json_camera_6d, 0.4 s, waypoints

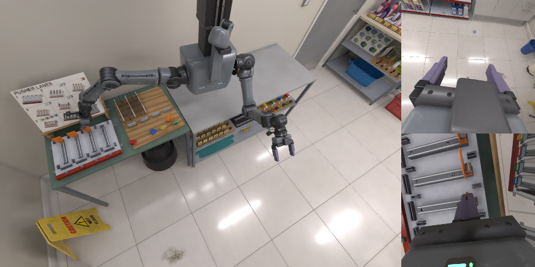R -843 -42 1285, -46 63 63, -47 -77 43, 3. L 479 130 1019, 24 95 18, -94 28 -20, 94. Base. Camera 2075, 4 -50 -87
{"right": {"position": [-0.843, -0.042, 1.285], "rotation": [-0.755, 0.101, -0.648, -0.470, -0.772, 0.428], "gripper": 0.003}, "left": {"position": [0.479, 0.130, 1.019], "rotation": [0.245, 0.122, -0.962, -0.939, 0.278, -0.204], "gripper": 0.094}, "base": [0.000, 0.000, 0.000]}

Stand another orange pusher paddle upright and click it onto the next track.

{"right": {"position": [-0.843, -0.041, 1.286], "rotation": [-0.756, 0.103, -0.647, -0.471, -0.772, 0.427], "gripper": 0.024}, "left": {"position": [0.479, 0.130, 1.020], "rotation": [0.245, 0.122, -0.962, -0.939, 0.278, -0.204], "gripper": 0.094}, "base": [0.000, 0.000, 0.000]}
